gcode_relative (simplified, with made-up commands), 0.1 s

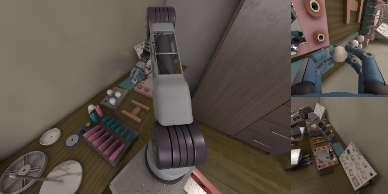R 814 -272 108, -5 69 -72, -16 70 69, 26, tips 18 -21 146, 18 21 146, -18 21 147, -18 -21 147. Base. Camera 296 132 571, 49 -50 -72, -71 -70 0

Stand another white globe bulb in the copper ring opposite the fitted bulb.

G91 G1 X-8.3 Y-6.4 Z-2.7 A2.3 B1.1 C0.3 S25.0
